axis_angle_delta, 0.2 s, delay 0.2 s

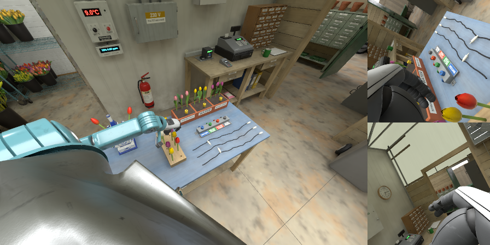R 435 -153 854, 57 79 -22, 81 -51 27, 96, tips 15 -12 123, 21 106 124, 4 106 125. L 383 327 242, 15 27 -95, -92 38 -4, 36, tips 15 -21 125, 21 -72 126, 4 -72 125. Base. Head 34 49. Camera 83 44 777, 55 37 -75, 56 -83 0

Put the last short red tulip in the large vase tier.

right position: 0.0 0.0 0.0; rotation: 0.35 -0.31 0.88 0.1
left position: 1.1 -3.0 -1.7; rotation: 0.08 0.40 -0.91 6.1; gripper: 3.6; thumb: 0.0 0.0 0.0; index: 0.0 0.0 0.0; middle: 0.0 0.0 0.1
base: 0.0 0.0 0.0
